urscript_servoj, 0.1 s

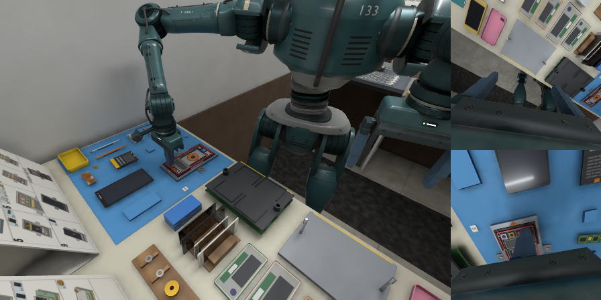R joints 73 81 -111 115 69 -58 62, 315 -383 31, 0 0 -100, -35 -94 0, 0. L joints 86 45 -76 118 -87 101 -106, 386 157 272, 0 0 -100, 0 -100 0, 110. Torso joints 459. Base. Camera 763 -2 532, -73 -29 -62, -40 92 3
servoj([1.2783, 1.4073, -1.9407, 2.0072, 1.2027, -1.0068, 1.0737]) # right
rq_move(255) # right
servoj([1.5054, 0.7834, -1.3290, 2.0672, -1.5181, 1.7644, -1.8582]) # left
rq_move(0) # left
set_torso([0.459])
set_base([0.000, 0.000, 0.0000])

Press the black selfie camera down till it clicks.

servoj([1.2652, 1.3950, -1.9452, 1.9914, 1.1967, -0.9899, 1.0768]) # right
servoj([1.5056, 0.7810, -1.3296, 2.0644, -1.5185, 1.7648, -1.8586]) # left
